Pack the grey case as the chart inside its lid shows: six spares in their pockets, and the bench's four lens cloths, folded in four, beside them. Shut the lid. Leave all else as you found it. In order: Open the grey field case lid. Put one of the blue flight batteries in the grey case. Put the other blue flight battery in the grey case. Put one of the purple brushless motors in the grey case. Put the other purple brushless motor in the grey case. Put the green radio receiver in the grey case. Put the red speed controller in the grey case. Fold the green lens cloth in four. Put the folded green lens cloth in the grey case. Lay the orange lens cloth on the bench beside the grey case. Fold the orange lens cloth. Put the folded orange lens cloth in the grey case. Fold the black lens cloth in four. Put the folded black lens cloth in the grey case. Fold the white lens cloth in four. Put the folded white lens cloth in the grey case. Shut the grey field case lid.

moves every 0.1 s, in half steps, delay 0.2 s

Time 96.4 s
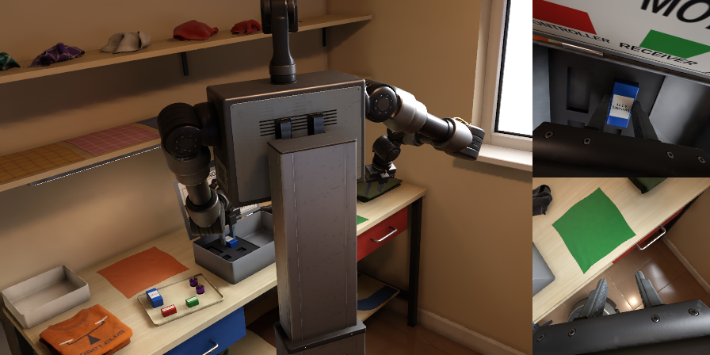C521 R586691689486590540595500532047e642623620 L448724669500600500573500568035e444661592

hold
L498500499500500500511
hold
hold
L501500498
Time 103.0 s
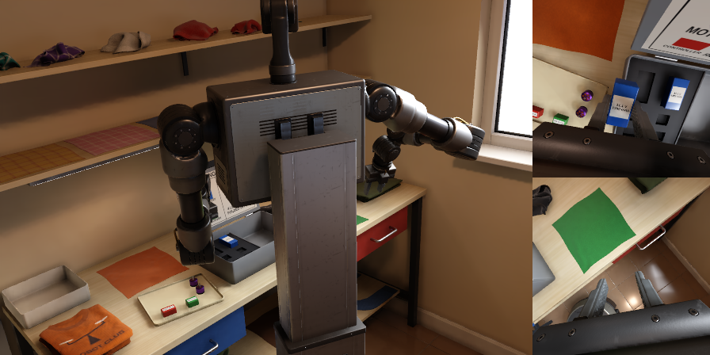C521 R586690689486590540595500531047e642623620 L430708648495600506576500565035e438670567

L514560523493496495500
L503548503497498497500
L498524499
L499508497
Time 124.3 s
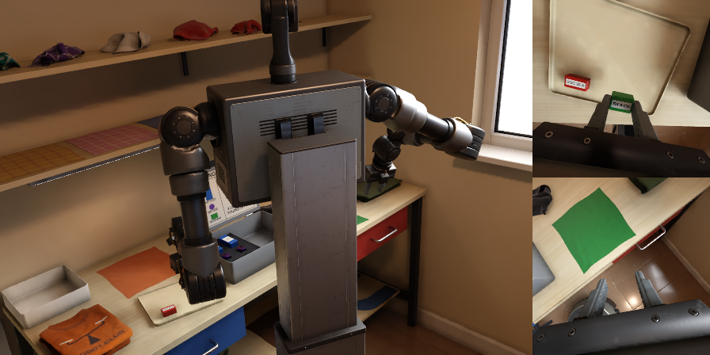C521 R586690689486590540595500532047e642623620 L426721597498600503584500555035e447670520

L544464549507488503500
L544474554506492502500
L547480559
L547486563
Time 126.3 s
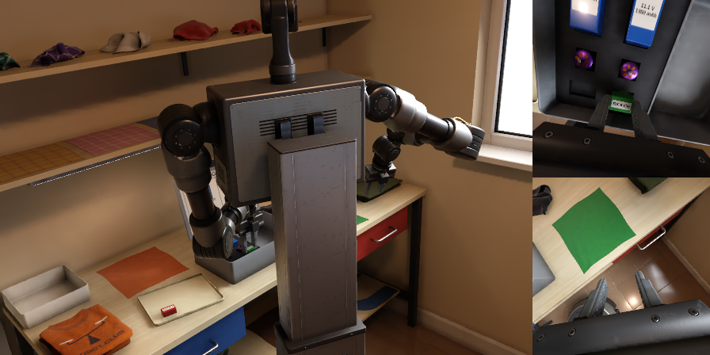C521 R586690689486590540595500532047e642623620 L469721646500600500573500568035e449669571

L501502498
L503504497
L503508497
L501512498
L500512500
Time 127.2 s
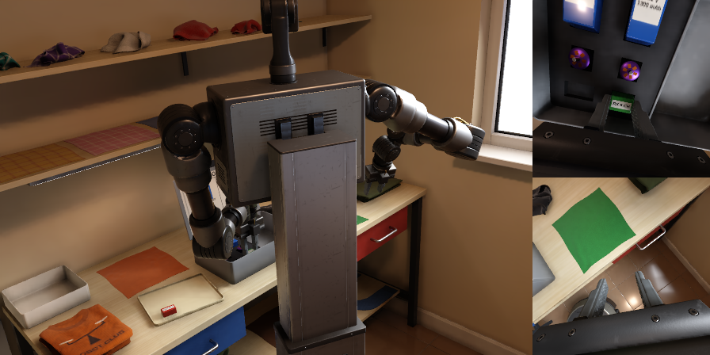C521 R586690689486590540595500532047e642623620 L470724646500600500573500568035e449669571

hold
L500500500500500500511
hold
hold
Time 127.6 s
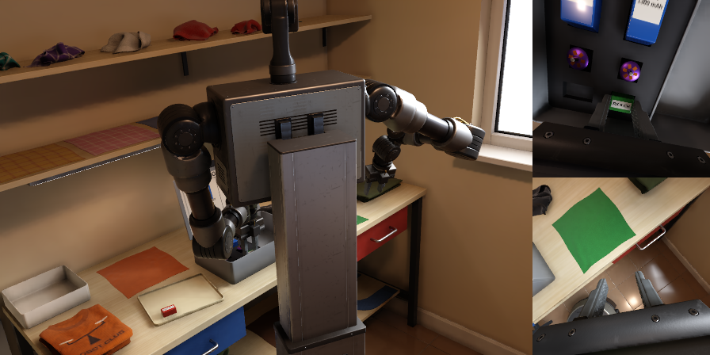C521 R586690689486590540595500532047e642623620 L470724646500600500573500568035e449669571

hold
L498498499
L498480499
L498460499500500500506
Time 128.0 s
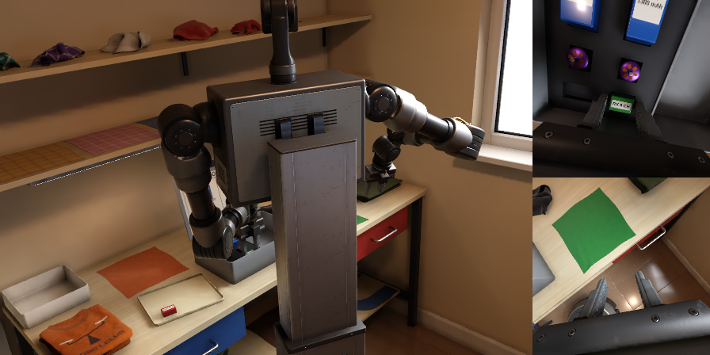C521 R586690689486590540595500532047e642623620 L470724646500600500573500568046e449669571

L491444492
L479438482502500501500
L462454466503502503500
L446474453504504506500
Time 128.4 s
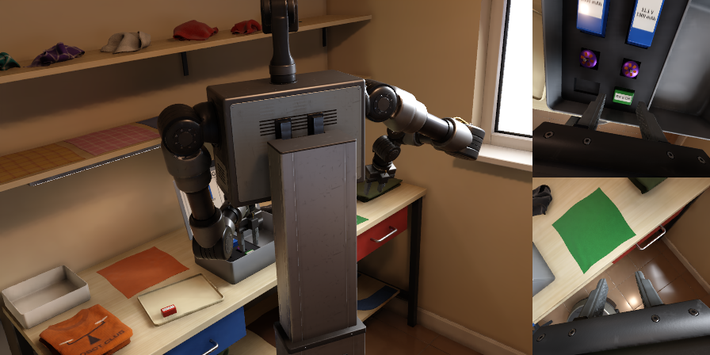C521 R586691689486590540595500532047e642623620 L468715645500600501573500568052e449669570

L431486438506506507500
L424492428507506505500
L423496426507506505500
L426498429506504507500
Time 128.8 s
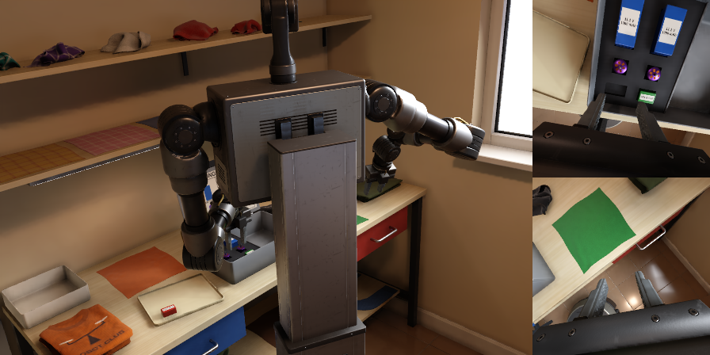C521 R586691689486590540595500532047e642623620 L457710634496600505575500566052e443672560

L429502431e479500417
L436508431
L438516432
L438520432
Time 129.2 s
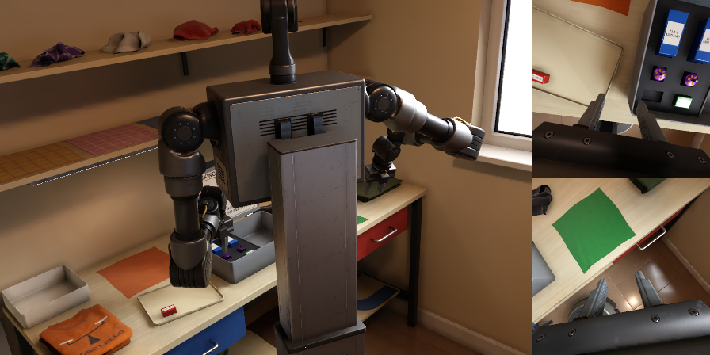C521 R586690689486590540595500532047e642623620 L442710619493599508577500564052e437673542

L437522434
L435524438500502500500
L434526439496506498500
L436528442493510497500
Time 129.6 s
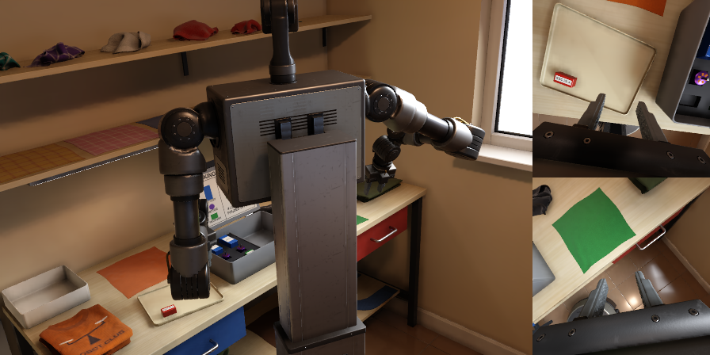C521 R586690689486590540595500532047e642623620 L429714605494599508577500564052e439671526

L436532442493514497500
L437536443493514497500
L437538443491514496500
L439540448492512494500
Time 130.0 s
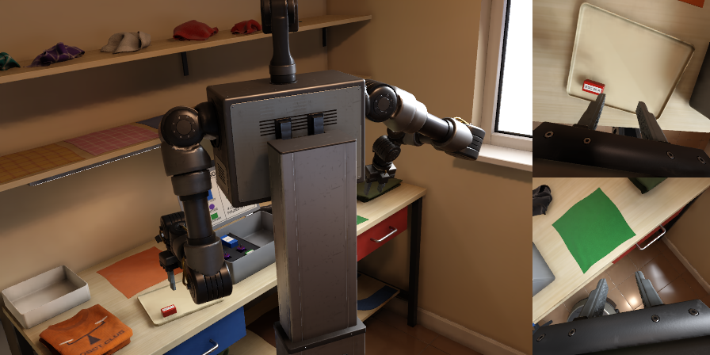C521 R586690689486590540595500531047e642623620 L416720593497600504582500557052e452670521

L461546468495508496500
L485552489
L497546501
L501532503
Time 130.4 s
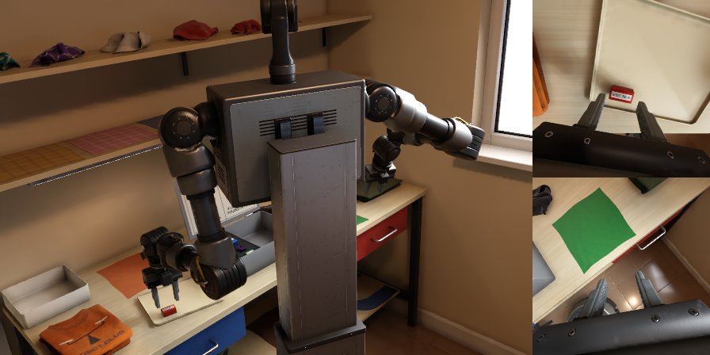C521 R586690689486590540595500532047e642623620 L406729583501600500586499551052e459670527

L501516503
hold
hold
L500500500500500500483
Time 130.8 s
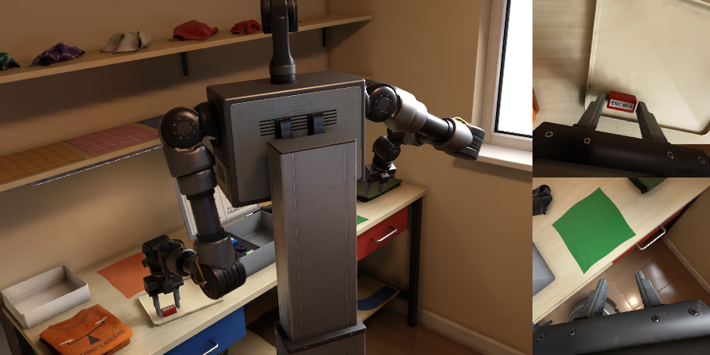C521 R586690689486590540595500532047e642623620 L406735584500600500586500551052e459670528

hold
hold
hold
hold
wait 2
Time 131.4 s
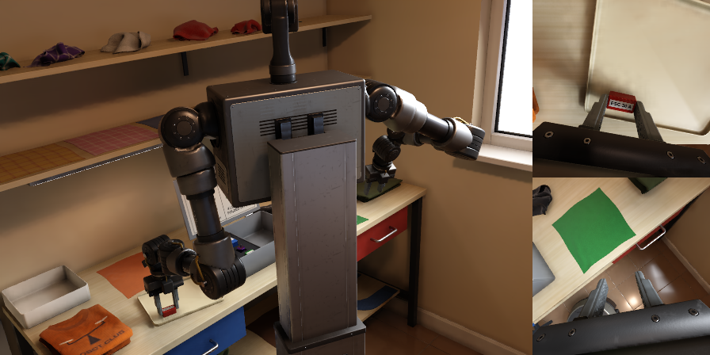C521 R586690689486590540595500532047e642623620 L406735584500600500586500551043e458670528

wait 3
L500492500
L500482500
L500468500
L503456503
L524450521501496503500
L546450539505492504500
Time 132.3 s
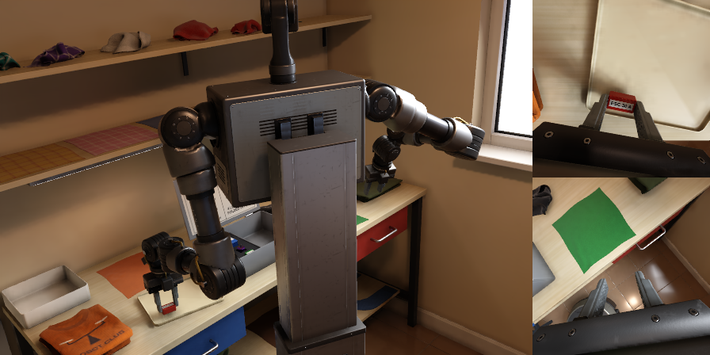C521 R586690689486590540595500532047e642623620 L406731584500600500586500551043e458670527

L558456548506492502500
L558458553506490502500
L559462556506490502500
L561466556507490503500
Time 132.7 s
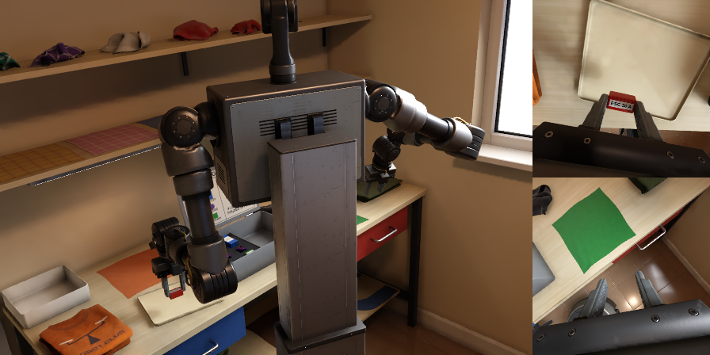C521 R586690689486590540595500532047e642623620 L414721590498600502584501555044e453670522

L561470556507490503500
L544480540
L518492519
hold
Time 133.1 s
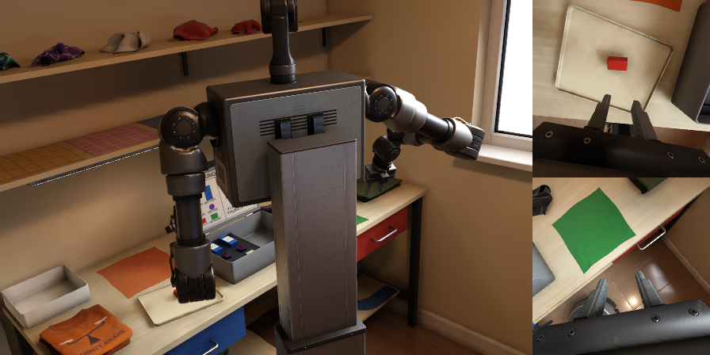C521 R586690689486590540595500532047e642623620 L426714602494600506579501561035e441670523

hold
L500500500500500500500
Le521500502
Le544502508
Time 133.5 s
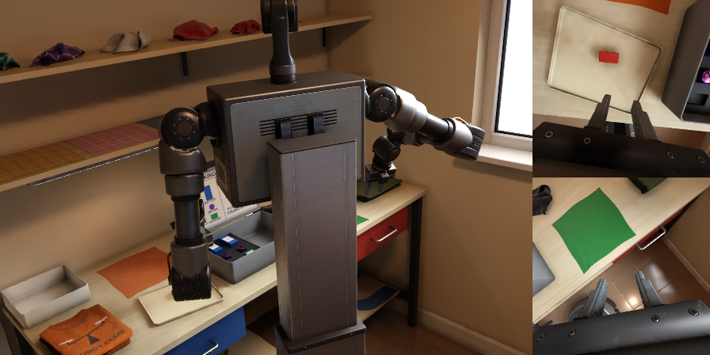C521 R586690689486590540595500532047e642623620 L428713604494600507579501562035e440671524

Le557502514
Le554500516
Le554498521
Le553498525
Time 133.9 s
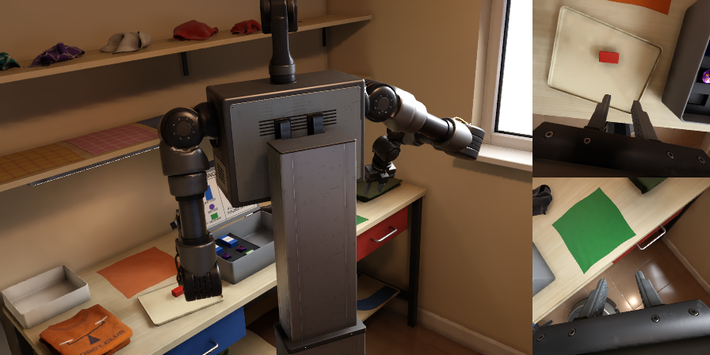C521 R586691689486590540595500531047e642623620 L428713604494600507579501562035e447671526

L492504503496498498523e548500536
L475516509491496492500
L458528517483492484500e499506574
L451534523479490482500e475508579
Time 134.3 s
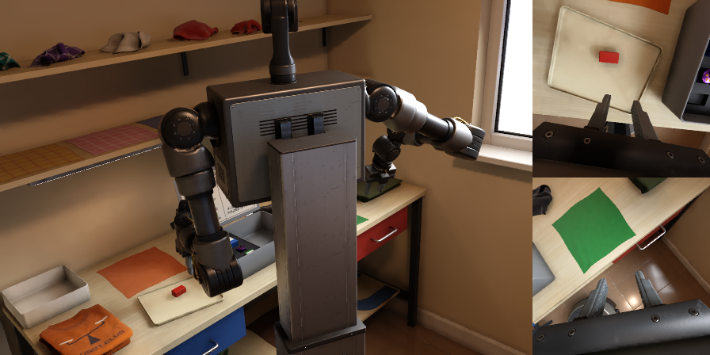C521 R586690689486590540595500531047e642623620 L428713604494600506579501562035e458671532

L449532524479490482500e462506579
L448532521480492481500
L450530520480492481500
L450530520479490482500e447494579
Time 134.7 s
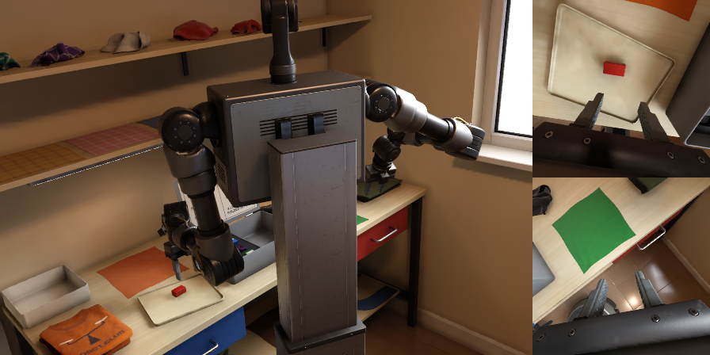C521 R586691689486590540595500531047e642623620 L419719608507600493575500567058e456672548

L458532517482492486500e447492569
L481542505489496491500e464496528
L503548493
L510546487
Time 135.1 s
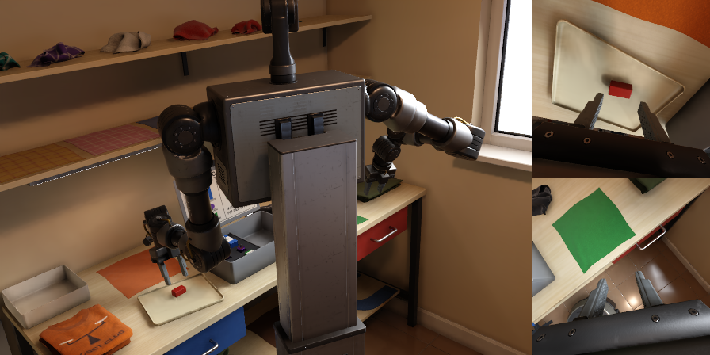C521 R586690689486590540595500531047e642623620 L409726612521596480570500571058e445671564

L508532491
L504516495
hold
hold
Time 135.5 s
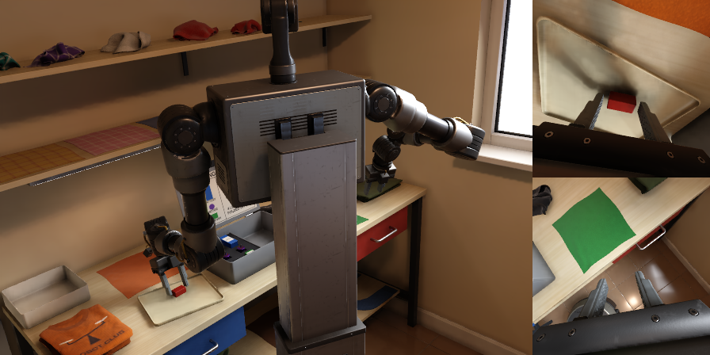C521 R586690689486590541595500532047e642623620 L409735611522595478570500571058e442671562

L500500500500500500479
hold
hold
hold
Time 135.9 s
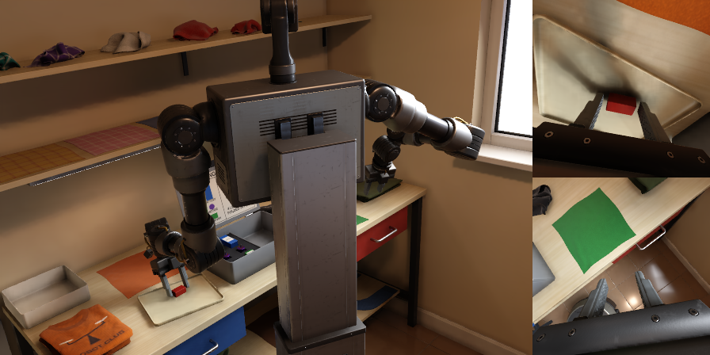C521 R586691689486590540595500532047e642623620 L410736611522595478570500571055e442671562

hold
L500500500500500500493
hold
hold
L500496500511500511500
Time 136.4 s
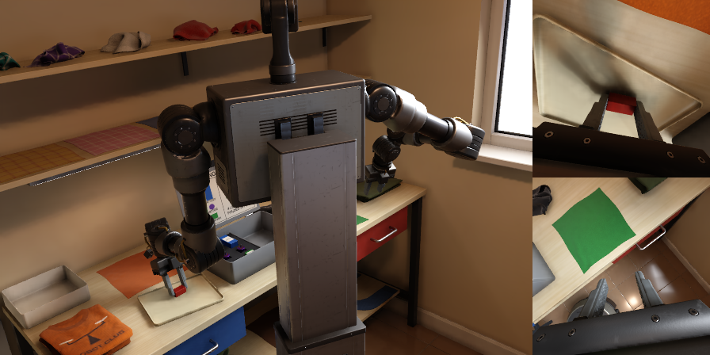C521 R586690689486590540595500532047e642623620 L410736611522595478570500571043e442671562

L499492502521500522500
L500488500528500527500
L498488499528500527500
L496492498528500527500
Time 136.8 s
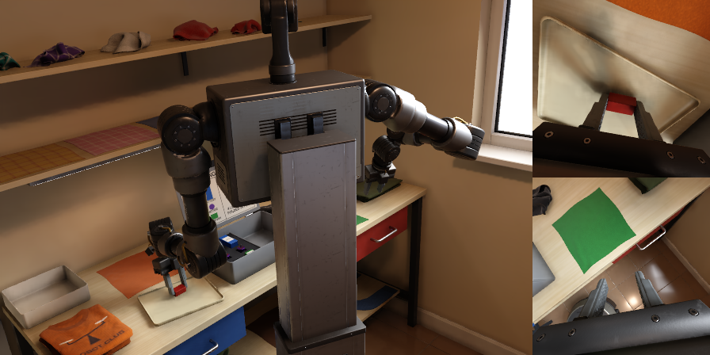C521 R586691689486590540595500532047e642623620 L409735611512598487570501572043e444672556

L495496502528500527500
L497498503527500524500
L498498504527500524500
L500498504527500524500
